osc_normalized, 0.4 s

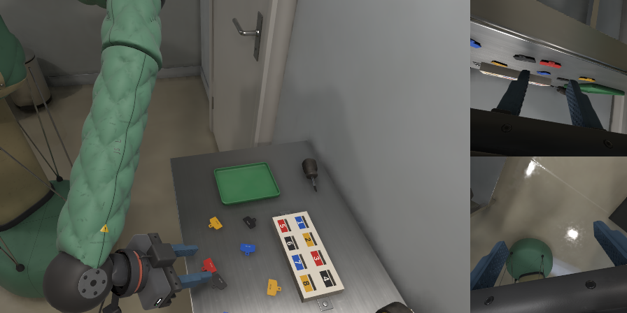R 784 -407 1088, 0 0 -100, 0 -100 0, 110. L 914 -76 896, 40 72 -57, -87 49 1, 48. Camera 1093 -296 1450, -33 63 -70, 86 51 5

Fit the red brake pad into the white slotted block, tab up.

[0.000, -0.001, 0.000, 0.000, 0.000, 0.000, -1.00, 0.010, 0.015, -0.046, -0.011, -0.004, -0.015, 0.66]
